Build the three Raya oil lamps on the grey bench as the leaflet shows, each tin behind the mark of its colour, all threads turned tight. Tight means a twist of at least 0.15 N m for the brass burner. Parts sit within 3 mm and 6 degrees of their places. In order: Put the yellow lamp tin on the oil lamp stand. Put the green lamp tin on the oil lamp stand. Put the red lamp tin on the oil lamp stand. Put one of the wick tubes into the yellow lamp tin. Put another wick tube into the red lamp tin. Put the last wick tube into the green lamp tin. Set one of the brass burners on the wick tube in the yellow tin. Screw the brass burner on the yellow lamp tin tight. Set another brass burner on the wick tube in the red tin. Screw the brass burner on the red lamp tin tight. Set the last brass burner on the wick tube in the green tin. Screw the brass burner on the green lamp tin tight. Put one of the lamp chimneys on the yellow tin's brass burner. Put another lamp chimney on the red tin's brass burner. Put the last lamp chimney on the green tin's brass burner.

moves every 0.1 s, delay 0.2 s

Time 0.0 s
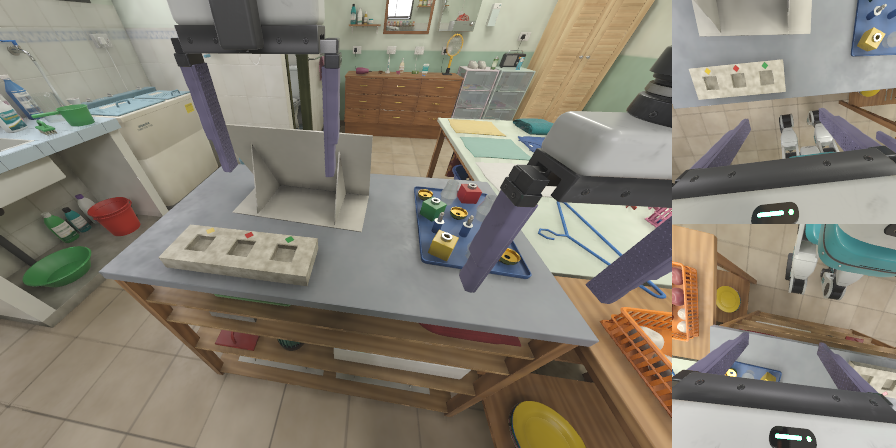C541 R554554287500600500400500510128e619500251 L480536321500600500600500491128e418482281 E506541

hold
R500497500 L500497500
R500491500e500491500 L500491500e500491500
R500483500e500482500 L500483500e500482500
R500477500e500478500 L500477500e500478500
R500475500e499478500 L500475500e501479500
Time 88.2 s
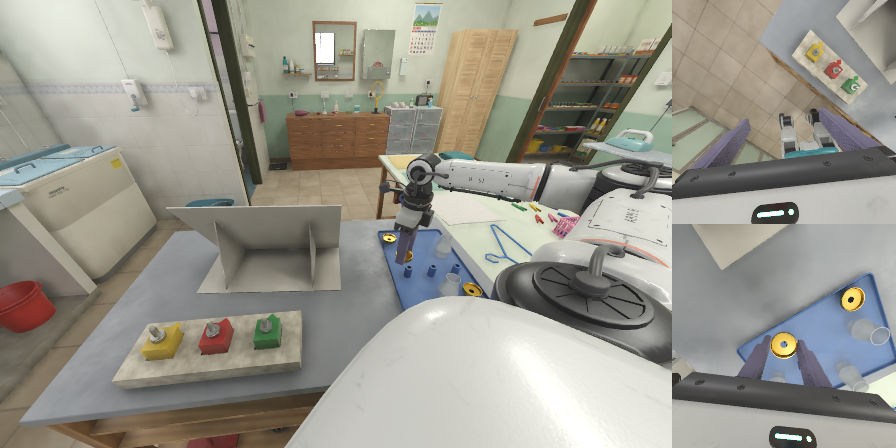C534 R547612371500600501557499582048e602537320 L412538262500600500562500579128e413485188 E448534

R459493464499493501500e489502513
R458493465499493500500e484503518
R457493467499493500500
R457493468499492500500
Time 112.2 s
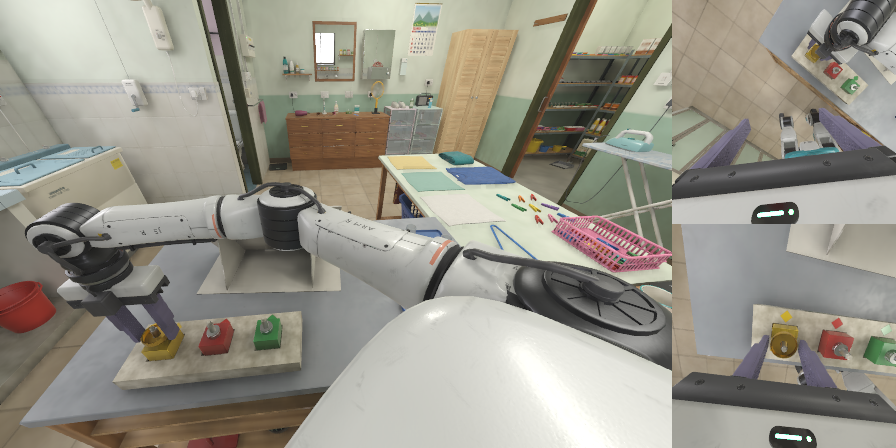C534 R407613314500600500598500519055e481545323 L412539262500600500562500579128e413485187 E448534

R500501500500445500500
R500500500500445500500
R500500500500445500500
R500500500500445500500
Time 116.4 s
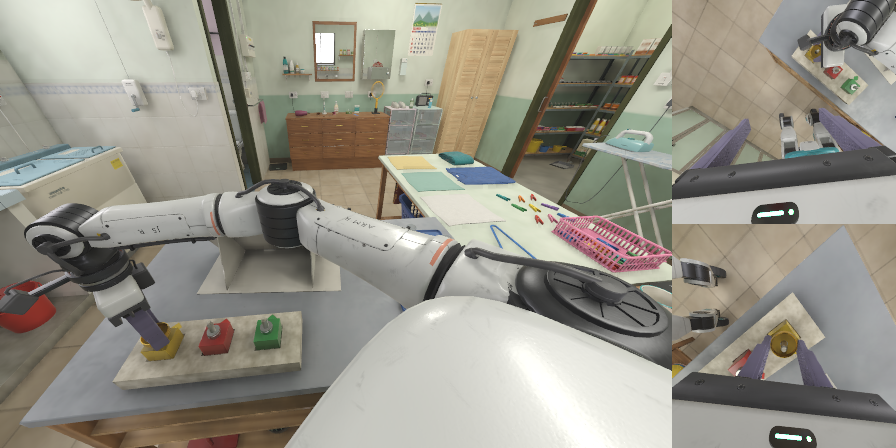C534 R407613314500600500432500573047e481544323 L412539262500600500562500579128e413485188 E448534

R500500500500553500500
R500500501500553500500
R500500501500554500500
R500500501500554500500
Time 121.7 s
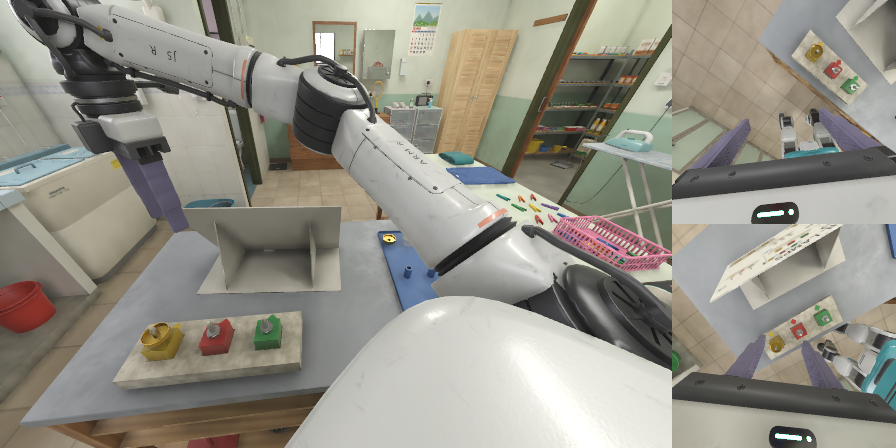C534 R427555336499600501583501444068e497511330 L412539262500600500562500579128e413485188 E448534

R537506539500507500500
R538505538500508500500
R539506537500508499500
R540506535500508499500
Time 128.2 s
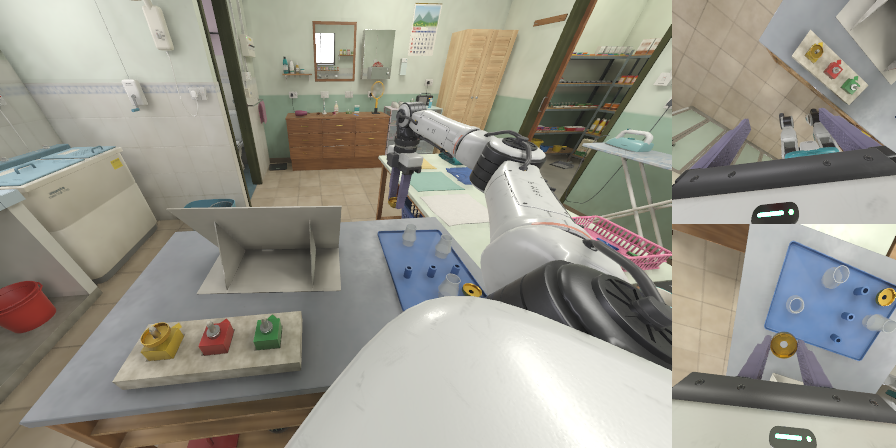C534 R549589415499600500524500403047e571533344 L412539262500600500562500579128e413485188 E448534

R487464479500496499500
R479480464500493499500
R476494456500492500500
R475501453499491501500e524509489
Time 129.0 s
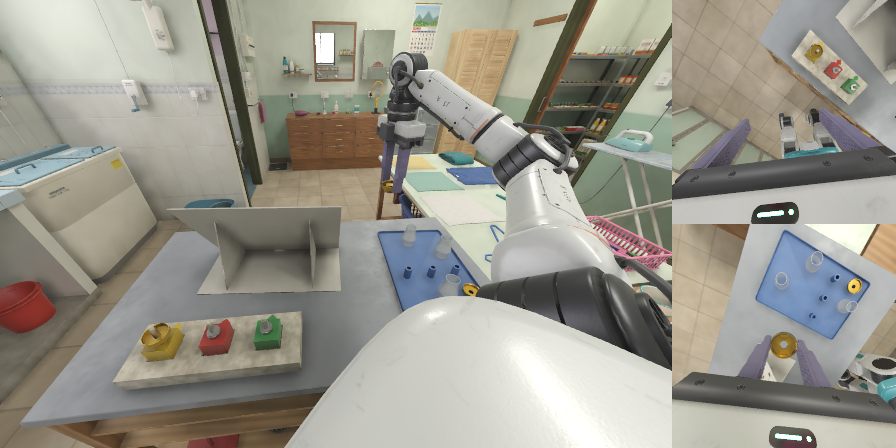C534 R536567391500600502538502408047e580532339 L412539262500600500562500579128e413485188 E448534

R471505453498492500500
R468505455498491501500
R465505457498491501500
R464505458498491501500
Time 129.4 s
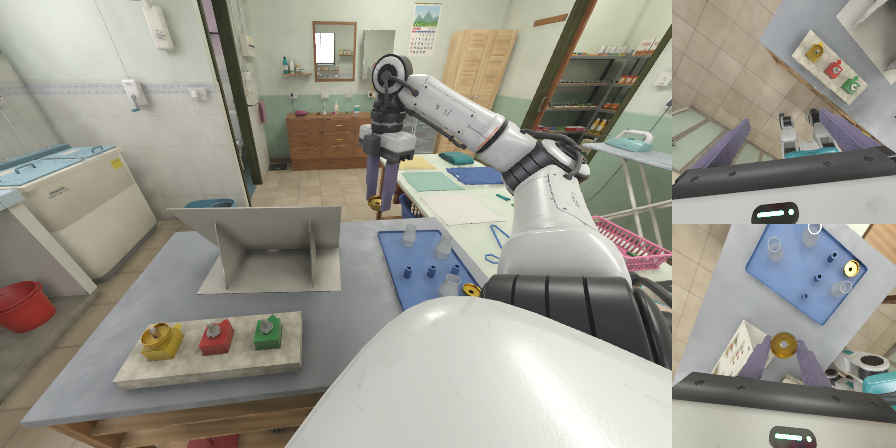C534 R524569371501600502550501413047e583534338 L412539262500600500562500579128e413485188 E448534

R462505460498491500500
R459505462498491500500e478474507
R457505465499491501500e473470506
R455505467499491501500
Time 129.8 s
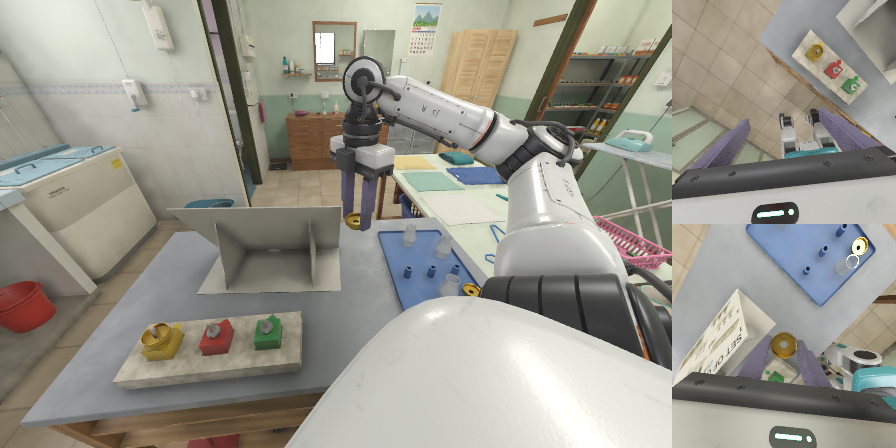C534 R508571353501600501561500421047e577528340 L412539262500600500562500579128e413485188 E448534

R454505469498491501500
R452505472498491501500
R450505475499491501500
R449505477499491501500e451478498
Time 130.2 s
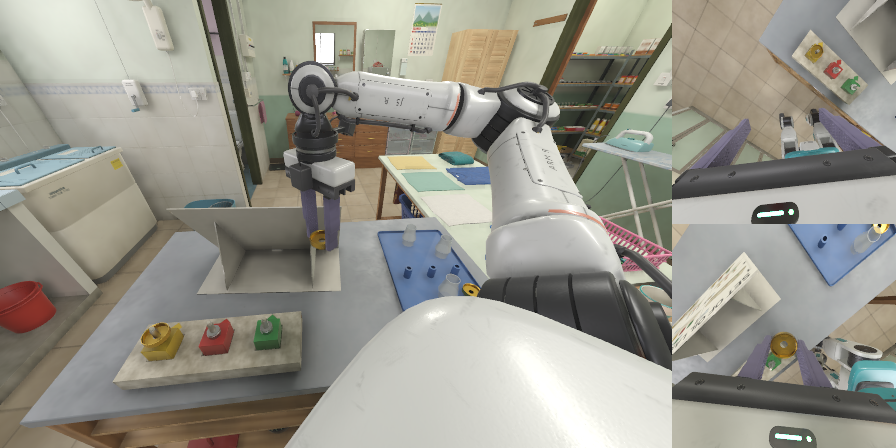C534 R490572340501600501571500430047e563515343 L412539262500600500562500579128e413485188 E448534

R449505478499491502500
R449504479499492502500
R448505479499492501500
R448506480499491501500
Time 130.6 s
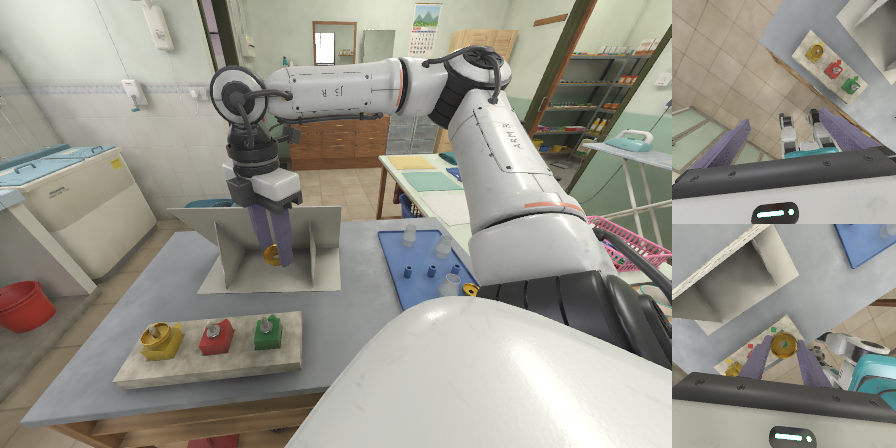C534 R468574330501600501580500440047e542505342 L412539262500600500562500579128e413485188 E448534

R448507480499491501500
R451512481499492501500
R462526484500494501500
R475541489500496501500
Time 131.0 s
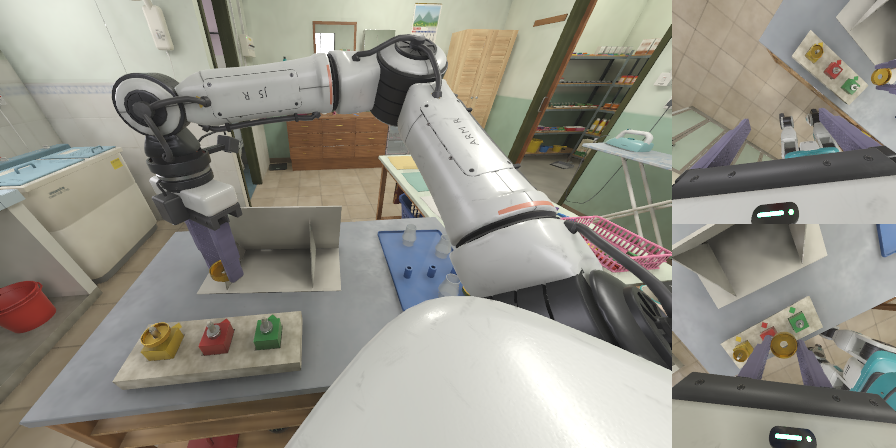C534 R446575322501600500587499450047e519503338 L412539262500600500562500579128e413485188 E448534

R487549495
R496550498
R500541499e495514504
R500528499
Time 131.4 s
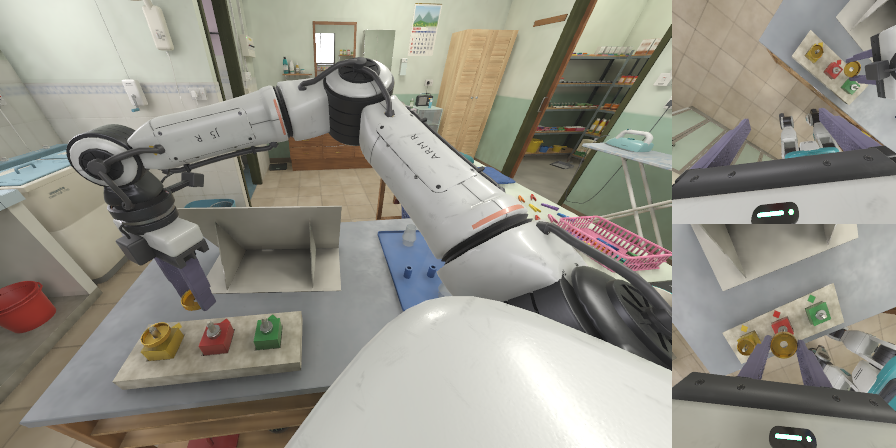C534 R435590317501600501590499456047e506510335 L412539262500600500562500579128e413485188 E448534

R499514499
R500506500
hold
hold
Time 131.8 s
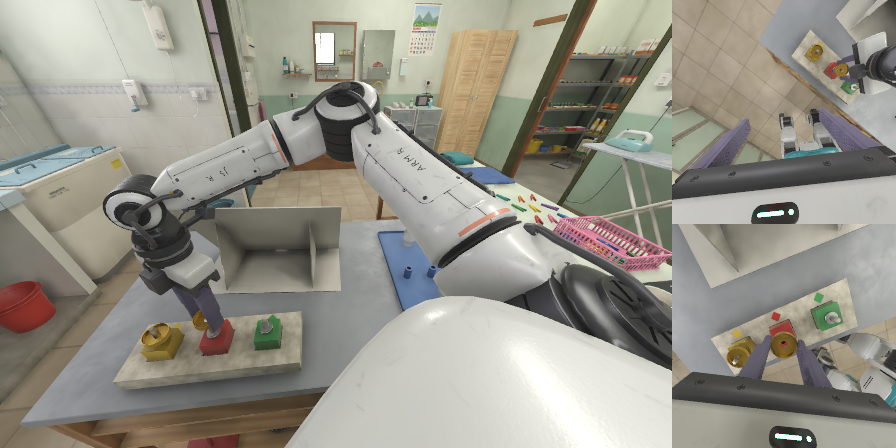C534 R434604317500600500590500456047e504515336 L412539262500600500562500579128e413485188 E448534

hold
R500500499500477500500
R500500499500455500500
R500500500500447500500
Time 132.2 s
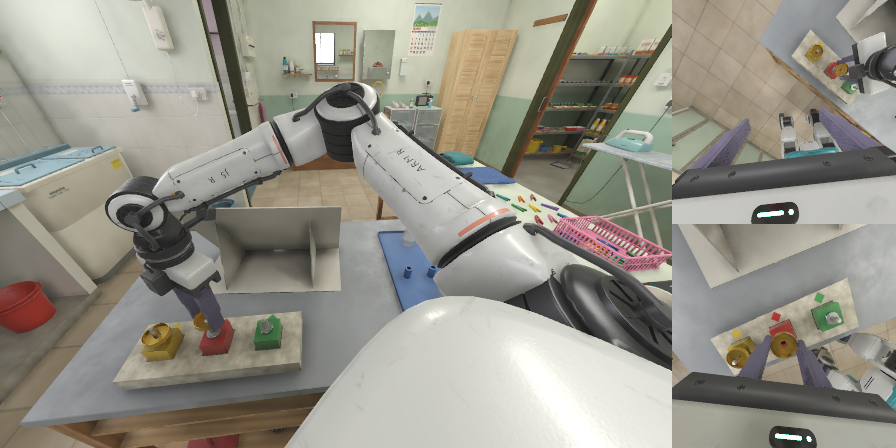C534 R435604317500600500592500460047e504515336 L412539262500600500562500579128e413485188 E448534

R500500501499447500500
R500500501499447500500
R500500500500447501500e501505502
R500500499500447501500
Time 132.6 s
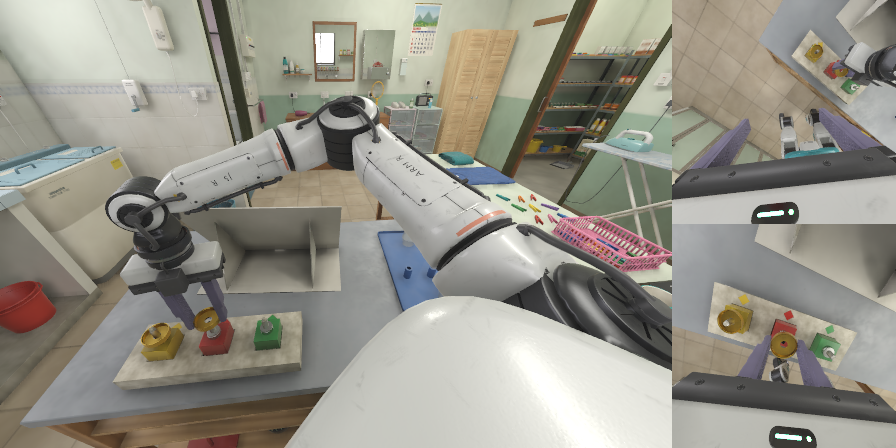C534 R435604317501600500593500538047e504519338 L412539262500600500562500579128e413485188 E448534

R500499500500446500500
R500500500500446500500
R500500500500447500500
R500500500500447500500e500504501
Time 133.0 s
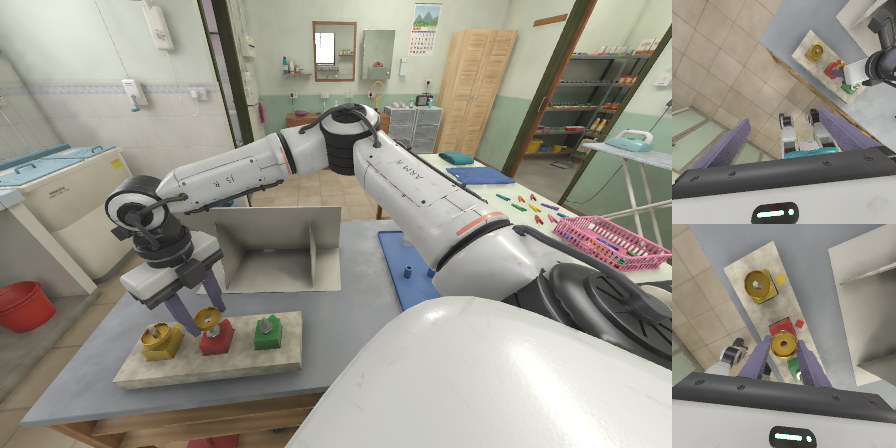C534 R435604317500600500536500593047e505521339 L412539262500600500562500579128e413485188 E448534

R500500500500446500500
R500500500500446500500
R500500500499447500500
R500500500499447500500
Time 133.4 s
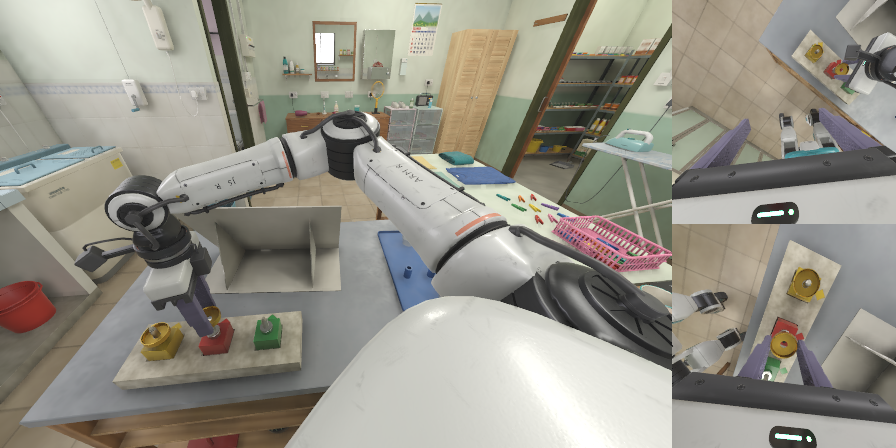C534 R435604317500600500457500590047e505524340 L412539262500600500562500579128e413485188 E448534

R500500500500446500500e499502500
R500500500500446500500
R499499500500446500500
R500500500500447500500
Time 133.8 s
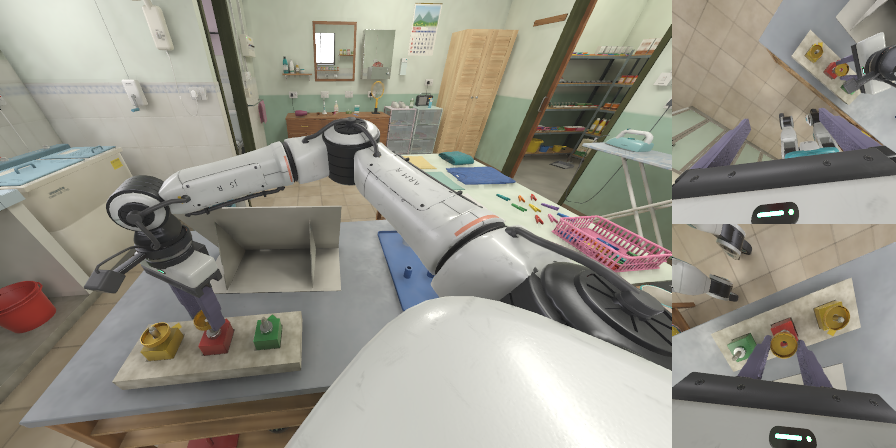C534 R435604317500600500405500531047e505526340 L412539262500600500562500579128e413485188 E448534

R500500500500447500500
R500500500500446500500e502501501
R500500500500446500500
R500500500500446500500
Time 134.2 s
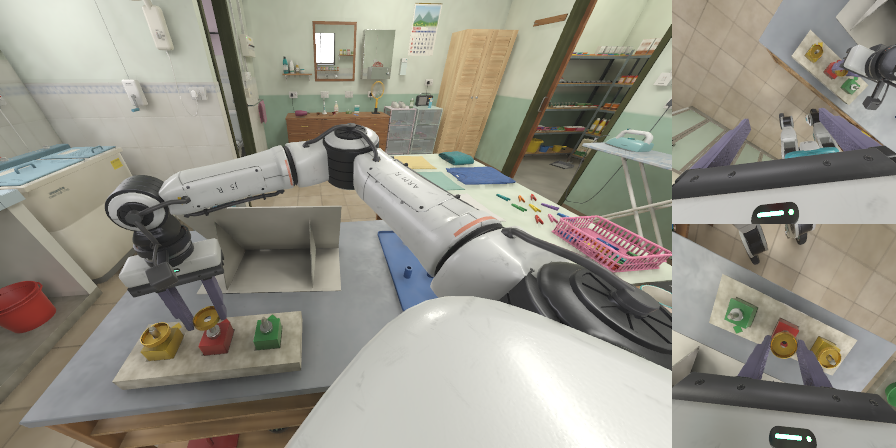C534 R434604317500600500412500452047e505529341 L412539262500600500562500579128e413485188 E448534

R500500500500447500500
R500500500500447500500
R500500500500450500500
R500500500500469500500
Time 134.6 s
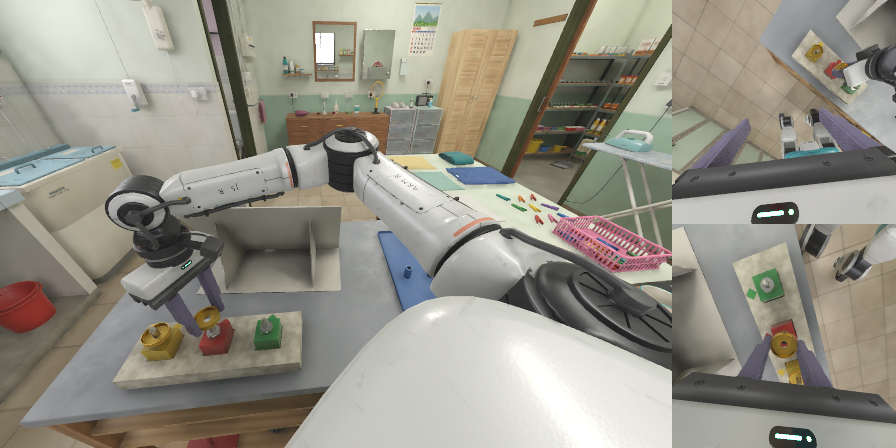C534 R434604317500600500475500403047e505530341 L412539262500600500562500579128e413485188 E448534

R500500500500489500500
hold
hold
hold
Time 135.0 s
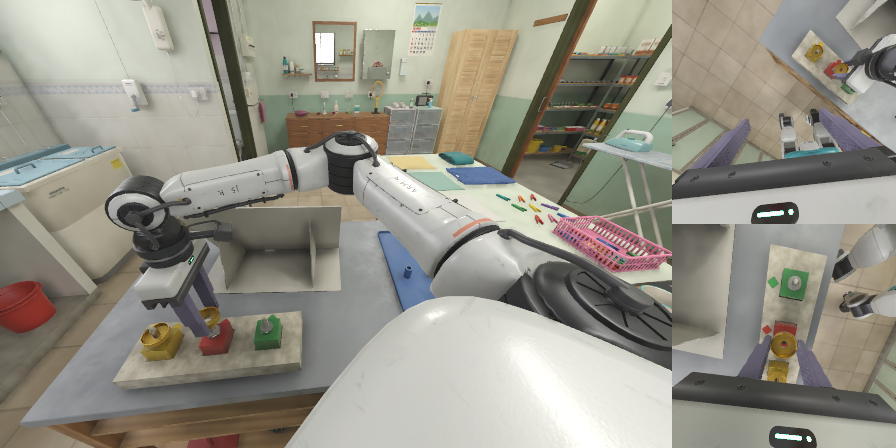C534 R434604317500600500513500401047e505531341 L412539262500600500562500579128e413485188 E448534

R500502500
R500504500
R500505500
R500505500e500500500
R500505500e500500500
R500505500e500500500
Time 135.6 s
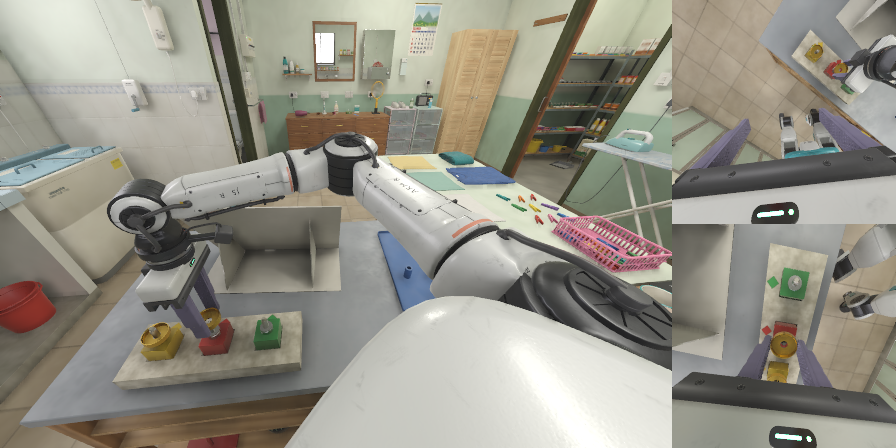C534 R435605317501600500513500401047e505532341 L412539262500600500562500579128e413485188 E448534

R500506500
R500505500
R500505500
R500505500
